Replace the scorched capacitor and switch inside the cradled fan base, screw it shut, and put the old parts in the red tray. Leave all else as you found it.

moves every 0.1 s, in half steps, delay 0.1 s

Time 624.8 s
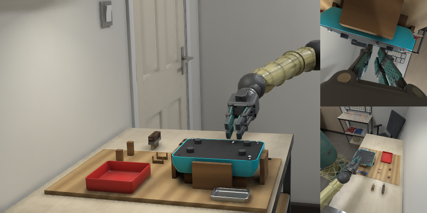C512 R544591599464534413592500462017e642560741

R499506496
hold
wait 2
R500502500
R500508500
R499512498
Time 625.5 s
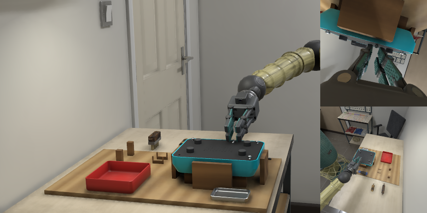C512 R544592599464534413592500462017e641560740

R499512498
R499500498
hold
hold
hold
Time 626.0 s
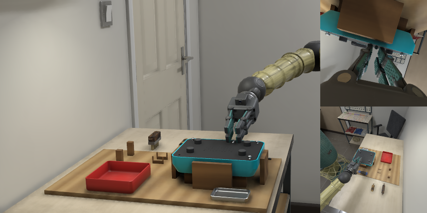C512 R544593599464534413592500462017e641561740

hold
hold
R501500497500500500483
hold
hold
R500498500
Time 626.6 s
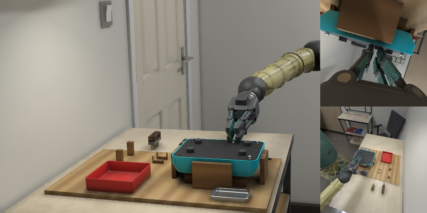C512 R544593598464534413592500462008e641560740

hold
hold
hold
R499486498
R499472498502500499500
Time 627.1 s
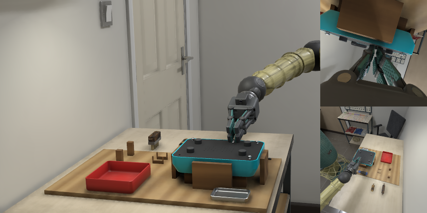C512 R544593599464534413592500462008e641560740

R498468494513498496500e487456494
R495470491522498491500e475434487
R484474484529498486500e454410475
R471480474536498486500e430394458
R458488467541498485500e410390441
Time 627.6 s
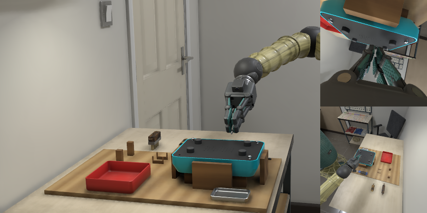C512 R542585596468551420593499463008e635547737

R450496463541498485500
R448500462541500485500
R450502462541500485500
R449502460541498485500
R449504460539498485500e413426398
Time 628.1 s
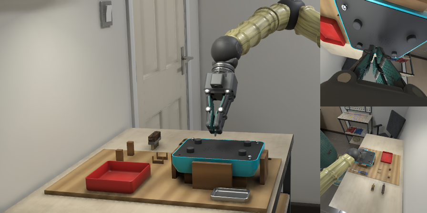C512 R528584587479581445593499464008e610519717

R450506462540498487500e417436392
R450506463540498487500
R450506463540498487500
R450506463540498487500
R450508463540498487500e431468371
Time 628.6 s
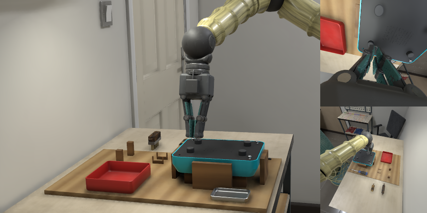C512 R515586577493597478594500466008e588502687

R450510463540498487500e434478368
R459514469534498489500e446488383
R470518478525498492500
R484522488513498496500
R493520498
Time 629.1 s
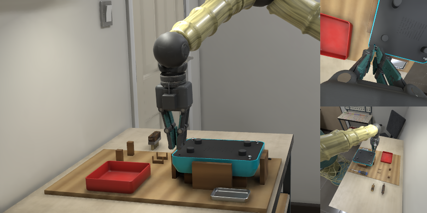C512 R504589569503600508595499467008e573497656

R498512501
R502506499
hold
hold
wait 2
R500504500
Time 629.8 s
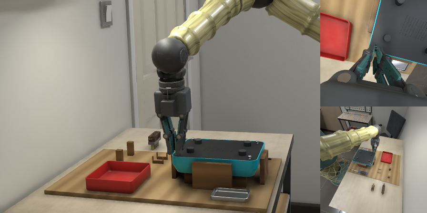C512 R503592569503600509595500468008e571498654

R501510502
hold
R502504499
R502500499
hold
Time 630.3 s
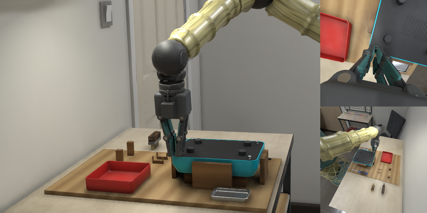C512 R503593569503600509595500468008e571498654

hold
R500502500
R500504500
R500506500
R500508500
R500508500
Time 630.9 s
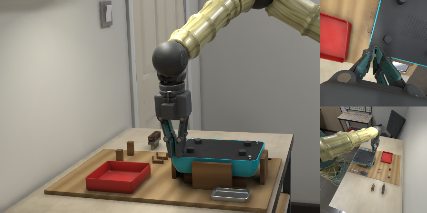C512 R503594569503600509595500468008e571498654

R500508500
R500506500
R498506501
hold
R500500500
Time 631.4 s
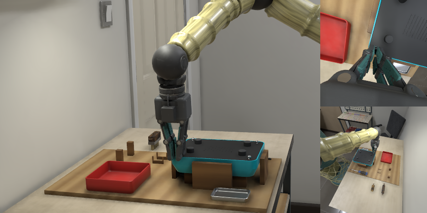C512 R503596569503600509595500468008e570499654

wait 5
R500500500500500500510
hold
hold
hold
hold
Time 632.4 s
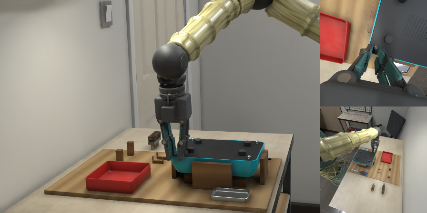C512 R503596569503600509595500468018e570499654

hold
R501472504500500500528
R506448513500504500500
R524454543500520500500e538468538
R543478576498540501500e553470567
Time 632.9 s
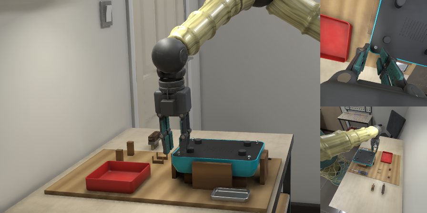C512 R504590571504600509594500466041e573496655

R552494597496560501500e566468580
R555496598497572503500e573466575
R554498596497578503500e577464570
R553498594499578503500e580466565
R553500599499578503500
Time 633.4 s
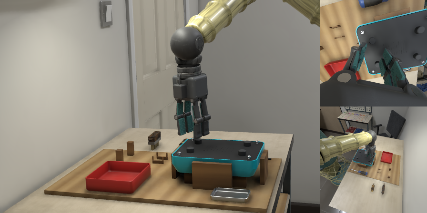C512 R516587592504600504568500427046e590487674

R555500598499578503500
R554498596499578503500e589468549
R550498591501576504500e585472542
R538506574501566502500
R525512546503552501500
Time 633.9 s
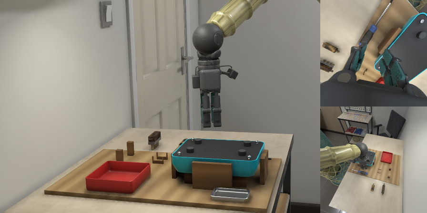C512 R532588621501600499493499400046e615478689

R511510520503530501500
R503502503
hold
hold
hold
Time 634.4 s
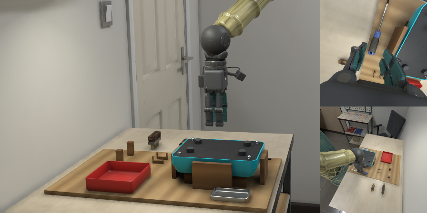C512 R535589627500600500469499405046e620475689

hold
hold
R499524498500502500500
R499550498e473514496
R501570497500502500500e465520496
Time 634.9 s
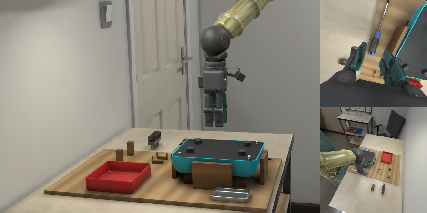C512 R535590627500600500469500405046e619475689

R502578499500502500500e460522494
R502574499e460522492
R499562498e464520493
R500546500e475514493
R502530499e484508495
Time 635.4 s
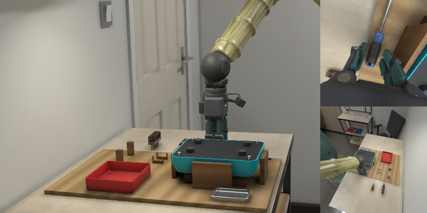C512 R535609627500600500467500405046e609481687

R502512499e493504498
hold
hold
R500500500500500500460
R499500498500500500460
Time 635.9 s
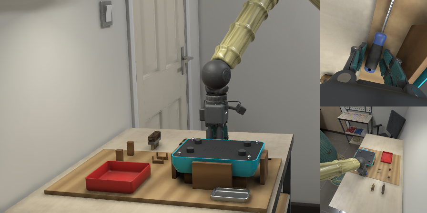C512 R535614627500600500467500406046e607482686

R499500498500500500460
R502500499500500500467
hold
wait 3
R499480503502504499500
R499462509504508501500
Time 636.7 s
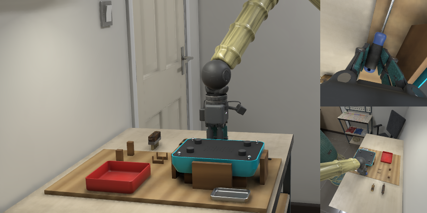C512 R535614627500600500467500406032e607482686

R498456528513524506500e529458474
R499462549522542510500e530440448
R500464552525548511500
R505464549526550510500
R513464542527550512500e519436402
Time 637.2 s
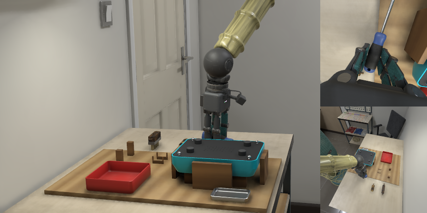C512 R535605636495599513443508419032e614469677

R519462538527552512500e517440396
R521462531527552512500e513448391
R524462524528550510500e508456388
R528464514528550510500e505464385
R528464508527552512500e503470384
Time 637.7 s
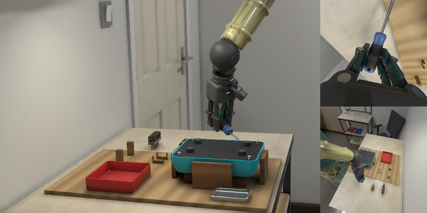C512 R540595645497592539411515458032e619454650

R529466499527552512500e499478385
R529468491526550510500
R528472483526550510500
R526476477525550511500
R522486470522544510500e485510408
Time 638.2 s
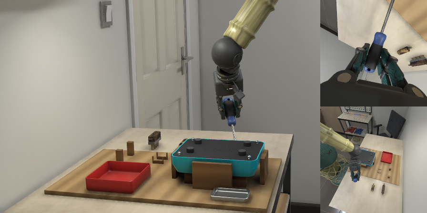C512 R548586645511580559401509507032e619449618

R512498467517534507500
R504508473509518503500
R497512484503506501500
R498508492
R499504498
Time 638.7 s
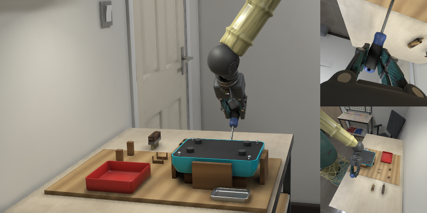C512 R551586638523573565406500533032e614452601

hold
hold
R497492490490500503500
R493486479481500506500
R491480473471500509500e537476574
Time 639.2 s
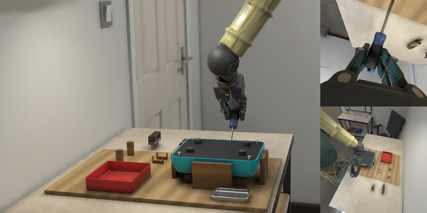C512 R550586636522575563406500533032e615452602

R491476471468500510500e544476591
R488472468462500512500e549478606
R491476471462500512500e545486601
R488480470464500514500e540494598
R488482468464500514500e536500598
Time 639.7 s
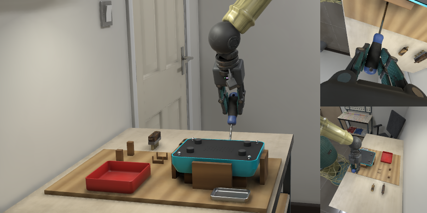C512 R548580629514591539405501533031e626446624

R488484470464502514500e533506596
R491486471464502512500e529510596
R491488471464500512500e525516597
R491490471464500512500e524522600
R492492475464500514500e522528602
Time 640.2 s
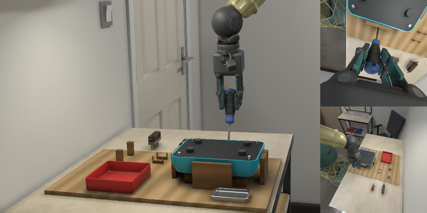C512 R545576622505599512406500533031e634448648

R494494481464500514500e522532600
R497496490470500510500e517532587
R499498496479500507500e514530569
R499500498489500504500
R499492498
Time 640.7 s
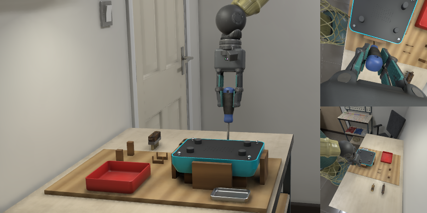C512 R544575617494598481406500533031e639455671

R498454492510500497500e512480467
R496414487521500493500e520460426
R496392480527500491500e522456411
R494396481527500491500e517462415
R495436491517500494500e508478445
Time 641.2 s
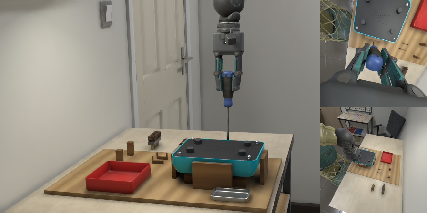C512 R543559615497600491405500533031e643449661

R497478499e501494479
Re498500494
hold
R501498497502500499500
hold
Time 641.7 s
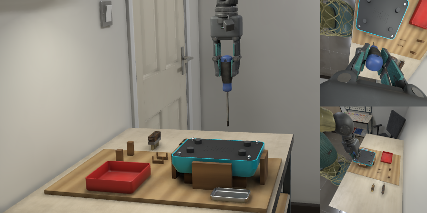C512 R542551614500600499406500533031e645446654

hold
hold
R503500497500454500500e490520547
R507500489500408500500e480540588
R509500489500392500500e476548594
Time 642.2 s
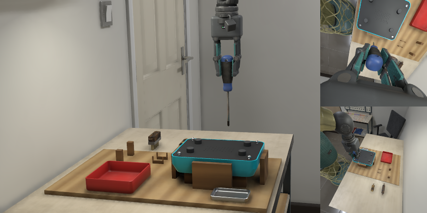C512 R543551613500600500402500519031e644448657

R512498486498390501500e474550588
R515498481498390501500e471550581
R515500482500392500500e469550573
R514500485500392500500e466554565
R513498483499392498500e466554557
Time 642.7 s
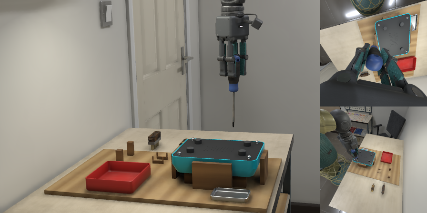C512 R546551610500600500433500426031e637461680

R515498481499390498500e466552551
R513500483500390500500e467550546
R513500483498390501500e465550543
R513500483498390501500e466550538
R513498483500390500500e464550533
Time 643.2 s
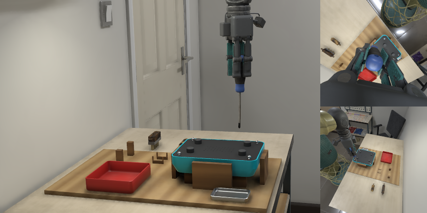C512 R550551605500600500530500404031e628474694

R513498483500390500500e465548528
R513500483500392500500e466546524
R514500485500392500500e465546522
R514500485500392500500e466544517
R513500483499390498500e465544515
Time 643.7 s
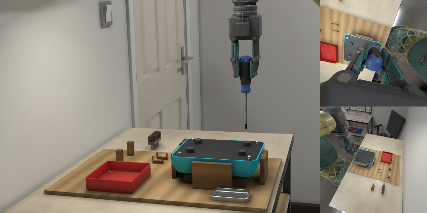C512 R553551601500600500597500477031e619487701

R512500484497390499500e464544512
R512498484498390501500e466542511
R513498483498390501500e465542507
R513500483500388500500e464542505
R512500484500390500500e463542503
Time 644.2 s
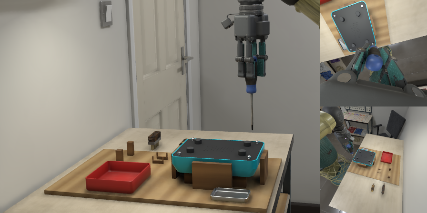C512 R557550597500600499570500572031e609499705

R510500486500390500500e463544503
R507500489498390501500e465546503
R504500492498396501500e469542502
R501500496500436500500
R501500497500478500500
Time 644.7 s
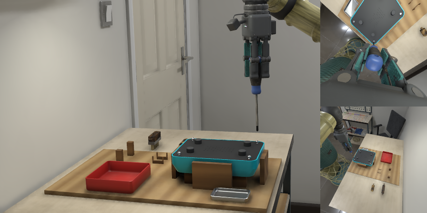C512 R559550594500600499484501599031e600511706

hold
R500498500
hold
hold
hold
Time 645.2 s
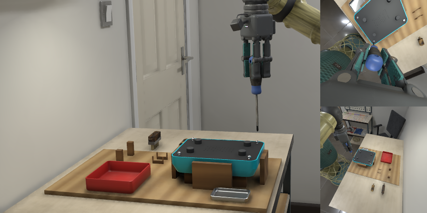C512 R559550594500600499466501594031e599512706

R500516500
R498530501
R498522501
R500506500
R502500499503500501500
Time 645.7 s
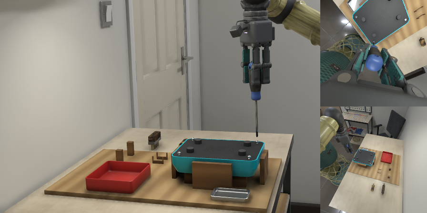C512 R559554594500600499466501594031e599513706

hold
R499500498500500500500
R499504498
R500508500e494512500
R500510500
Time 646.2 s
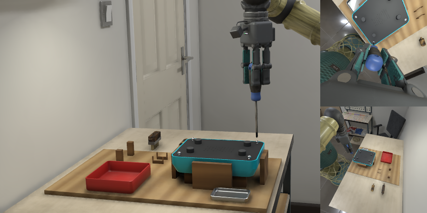C512 R559555594500600500466500594031e599513706

R500510500
R502510499
R502510499
R499508498
R499500498
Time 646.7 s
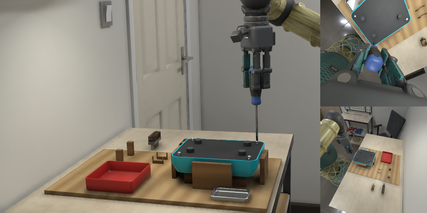C512 R559558594500600500466500594031e598515707

hold
R500500500
hold
hold
hold
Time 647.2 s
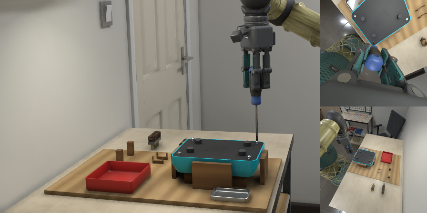C512 R559558594500600500466500594031e598515707

R497502499
R497506499500508500500
R497506499500546500500
R499506498500588500500e520466496
R500506500503608501500
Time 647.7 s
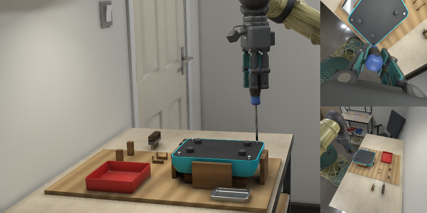C512 R558558594501600500489500599031e599513706

R500506500500612500500e529456493
R500506500500612500500
R500506500500612500500e528456489
R499506498500614500500
R499506498500612500500e531452484
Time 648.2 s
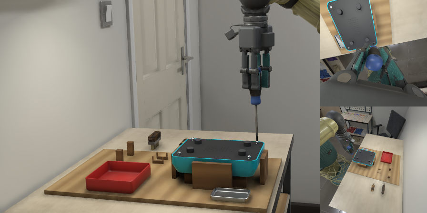C512 R559558595500600500580500560031e607500704

R499506498500612500500
R499506498500614500500e531450479
R499506498503612501500
R499506498503612501500e535446472
R498506501502614499500
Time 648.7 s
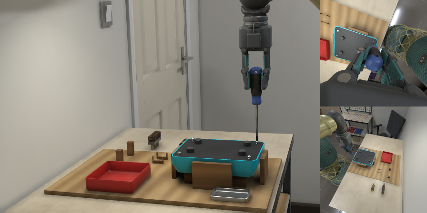C512 R559558594501600500592499461031e616486698

R498506501500616500500e538442462
R500506500503618501500e539440458
R499506498503616501500
R499506498502618499500e544434442
R498506501502620499500e545436437
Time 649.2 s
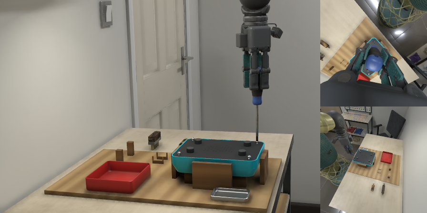C512 R559558594501600500509499400031e626471688

R500506500503618501500
R500506500503618501500e550434421
R500506500503618501500
R498506501503618501500e549440404
R498506501503620501500
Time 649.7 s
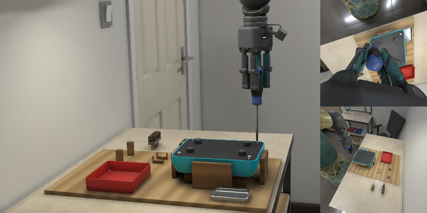C512 R559558594501600499415500447031e639454669

R498506501503618501500e547448386
R498504501503594501500
R499504503503550501500
R499504503501516502500
hold
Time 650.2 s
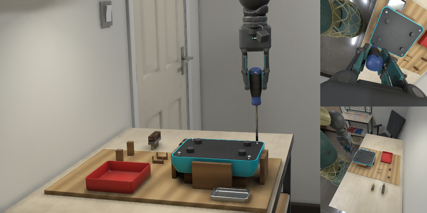C512 R559558594501600500402501520031e649443647

hold
R498492501e506498498
R498482501503492503500e506502513
R500484500501450502500e486518555
R502494499500406500500e463538594
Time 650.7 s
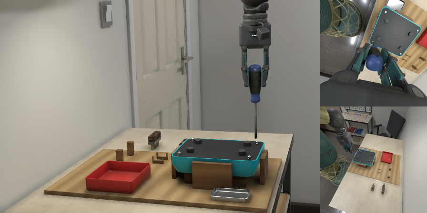C512 R558555594500600500401500514031e650443648

R499498503499386498500
R500498500499382498500e447558603
R501498497500382500500e447562597
R499498498500384500500
R500498500500384500500e449564575
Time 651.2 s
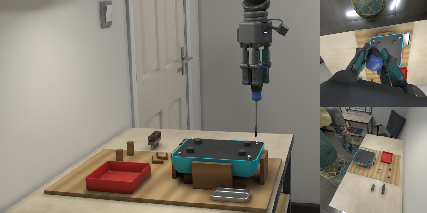C512 R559555594500600500432500426031e638456673

R502498499500382500500
R502498499499382498500e451566562
R499498498499384498500
R499500498500386500500e456562546
R501498497500388500500
